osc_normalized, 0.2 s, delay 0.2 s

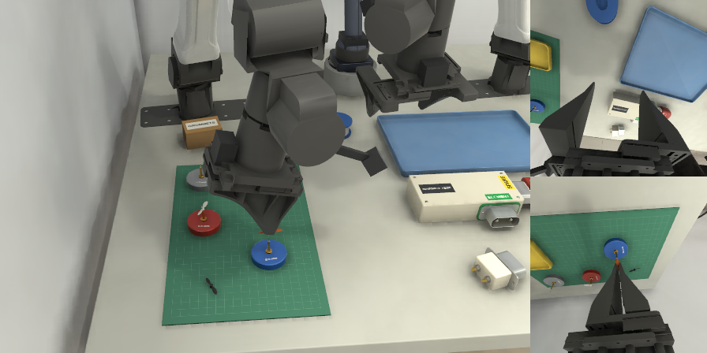R 436 -232 57, 5 -28 -96, 100 8 3, 3. L 274 -22 111, -5 4 -100, -3 100 4, 75. Camera 901 -317 493, -78 13 -61, 17 99 0

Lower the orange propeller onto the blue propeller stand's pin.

[-0.002, 0.001, -0.014, -0.001, 0.006, 0.001, 0.95, 0.000, 0.000, 0.000, 0.000, 0.000, 0.000, -1.00]
